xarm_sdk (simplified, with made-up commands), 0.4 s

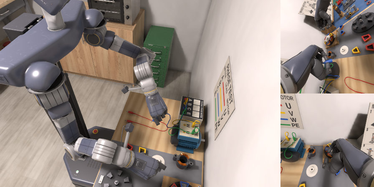R 498 -281 1009, 28 47 -84, 93 -34 12, 9, tips 17 30 106, 18 64 108, 6 44 74, -10 41 66, -21 39 60. L 473 -89 1017, 27 8 -96, -44 90 -5, 1, tips 18 -35 106, 19 -57 108, 7 -45 63, -10 -43 56, -22 -41 51. Base. Camera 498 -593 1743, -14 66 -74, 97 23 1
right.set_servo_cartesian([497.6, -281.3, 1009.1, 171.9, -32.1, 74.2])
right.set_gripper_position(79)
right.move_thumb(17.0, 30.0, 106.4)
right.move_index(17.6, 64.1, 107.6)
right.move_middle(6.5, 43.7, 73.9)
right.move_ring(-9.7, 40.5, 65.9)
right.move_little(-21.4, 39.1, 59.6)
left.set_servo_cartesian([472.8, -88.9, 1017.1, -177.3, 16.2, -153.2])
left.set_gripper_position(6)
left.move_thumb(17.9, -35.1, 106.1)
left.move_index(19.2, -56.5, 108.0)
left.move_middle(6.7, -45.0, 62.6)
left.move_ring(-10.2, -43.4, 55.5)
left.move_little(-21.9, -41.5, 50.6)
base.move(0.0, 0.0, 0.0)

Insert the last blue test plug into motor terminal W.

right.set_servo_cartesian([497.6, -281.3, 1009.3, 171.9, -32.0, 74.2])
right.set_gripper_position(80)
right.move_index(17.5, 63.8, 107.6)
right.move_middle(6.5, 43.6, 73.2)
right.move_ring(-9.7, 40.5, 65.4)
right.move_little(-21.0, 39.2, 58.9)
left.set_servo_cartesian([553.6, -69.4, 1050.5, -174.4, 43.8, -151.7])
left.set_gripper_position(0)
left.move_thumb(18.9, -44.5, 101.0)
left.move_index(20.4, -46.5, 102.4)
left.move_middle(6.7, -45.0, 62.5)
left.move_ring(-10.5, -42.9, 55.7)
left.move_little(-21.4, -41.5, 50.7)
